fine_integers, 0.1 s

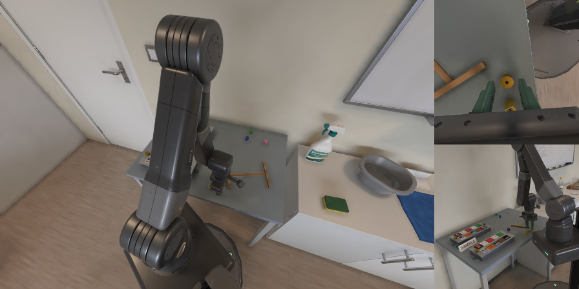R 108 -285 34, 0 0 -100, -36 93 0, 38. Base. Head -43 50. Camera -114 -55 737, 47 -44 -76, -69 -73 0
10803,-28519,3357,-5746,30844,53,3814,0,0,0,-7570,8695

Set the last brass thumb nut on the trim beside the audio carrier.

10803,-28486,3140,-5736,30858,58,3814,-14,-6,0,-7563,8694
